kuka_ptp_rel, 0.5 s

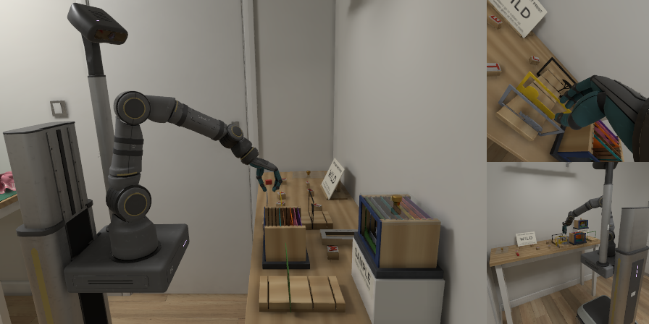R joints -43 2 -13 116 -39 32 59, 463 182 941, 6 0 -100, 100 -2 6, 18, tips 13 24 104, 20 55 106, 5 54 105. Torso joints 456. Base. Camera 465 -865 1296, -8 97 -24, 100 7 -5

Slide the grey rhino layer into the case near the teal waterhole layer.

PTP_REL {A1 -0.16, A2 1.58, A3 0.44, A4 0.51, A5 -1.59, A6 -1.36, A7 2.66}
GRIP(18.2)
